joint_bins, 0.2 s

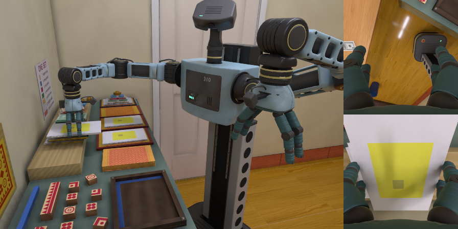R joints 92 53 -88 83 90 -93 -36, 540 -312 63, 1 0 -100, 41 91 0, 112, tips 19 -74 126, 19 74 126, -19 74 126, -19 -74 126. L joints 12 113 8 103 -63 104 -75, 367 435 235, 0 0 -100, 0 -100 0, 112, tips 19 66 131, 19 -66 131, -19 -66 131, -19 66 131. Torso joints 621. Base. Camera 829 676 472, -60 -73 -34, -78 63 1

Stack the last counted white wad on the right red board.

126 163 131 158 128 127 123 255 128 128 128 128 128 128 128 128 128 128 128 128 128 128 128 128 128 128 128 255 128 128 128 128 128 128 128 128 128 128 128 128 128 128 128 128
